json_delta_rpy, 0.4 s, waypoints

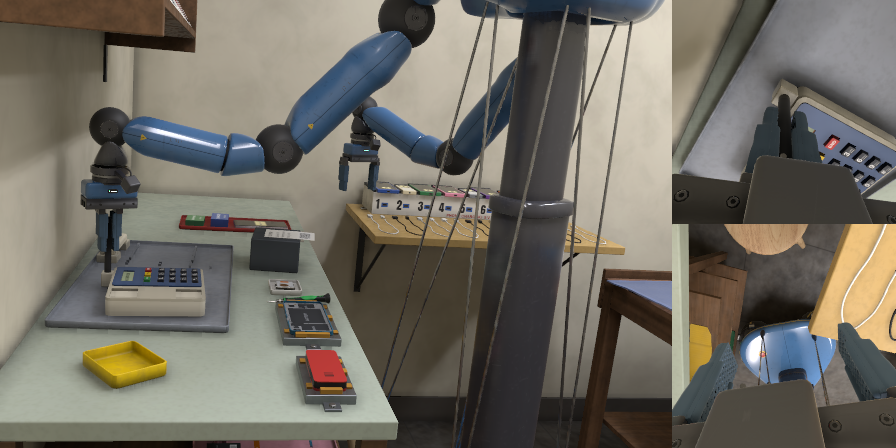R 567 -65 136, 0 0 -100, 0 -100 0, 94. L 266 744 91, 0 0 -100, -4 -100 0, 13. Base. Camera -1040 1138 441, 80 -57 -21, -56 -82 8

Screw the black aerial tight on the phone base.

{"right": {"position": {"x": 0.1, "y": -0.2, "z": 0.0}}, "left": {"position": {"x": 0.7, "y": -0.3, "z": -0.5}, "rotation": {"roll": 0.0, "pitch": 0.0, "yaw": -50.7}, "grip": 0.11}, "base": {"forward": 0.0, "left": -0.1, "turn_left": 0.0}}
